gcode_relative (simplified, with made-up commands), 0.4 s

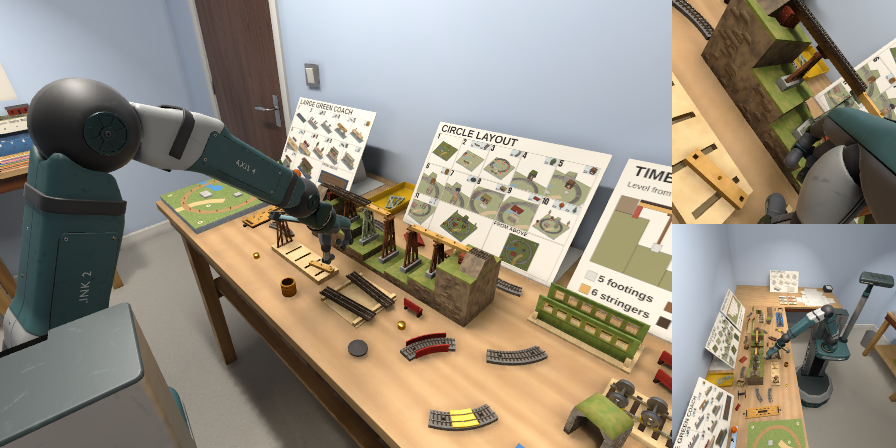R 252 -510 55, -4 -2 -100, 39 -92 0, 19, tips 17 23 106, 17 71 108, 6 44 74. Base. Camera -361 -154 562, 74 -43 -51, -53 -84 -7

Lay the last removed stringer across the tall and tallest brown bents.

G91 G1 X22.5 Y22.8 Z-25.7 A0.3 B-0.4 C1.9 S18.9
